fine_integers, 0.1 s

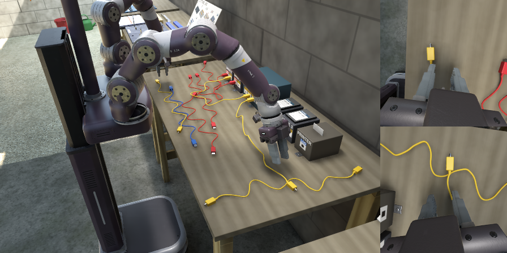R 509 -441 67, 12 -34 -93, -94 -34 0, 32. L 293 426 67, 2 34 -94, 100 -8 0, 32. Base. Camera 29 -1123 732, 21 81 -55, 96 -29 -6
50860,-44145,6680,23662,-16626,4490,3195,29327,42622,6694,-21163,-19566,-3657,3188,0,0,0

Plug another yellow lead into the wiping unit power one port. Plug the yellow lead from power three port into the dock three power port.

50382,-49015,6376,22572,-17852,4269,3195,26638,43830,6516,-19396,-20247,-4040,3188,1,-1,-1
